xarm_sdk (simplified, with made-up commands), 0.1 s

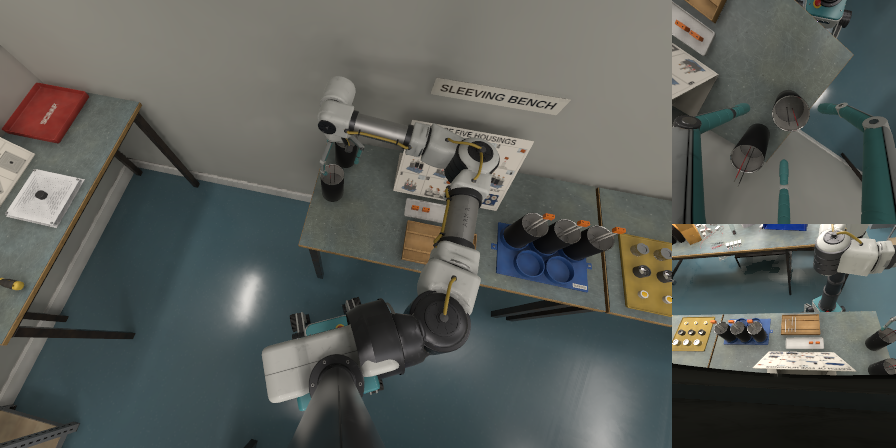R 607 -166 242, 0 1 -100, 35 94 1, 116, tips 0 -65 199, 56 32 199, -55 32 199. Base. Camera 37 -22 1157, 35 -8 -93, -24 -97 0
arm.set_servo_cartesian([607.2, -165.9, 242.1, 179.5, -0.2, 159.3])
arm.set_gripper_position(563)
arm.move_thumb(0.0, -64.8, 199.4)
arm.move_index(55.6, 32.3, 199.4)
arm.move_middle(-55.4, 32.0, 199.4)
base.move(0.0, 0.0, 0.0)

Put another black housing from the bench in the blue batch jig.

arm.set_servo_cartesian([611.4, -146.9, 206.8, 179.9, -0.2, 150.3])
arm.move_thumb(0.0, -64.6, 199.0)
arm.move_index(55.7, 32.0, 199.2)
arm.move_middle(-55.8, 32.1, 199.4)
base.move(0.0, 0.1, 0.0)
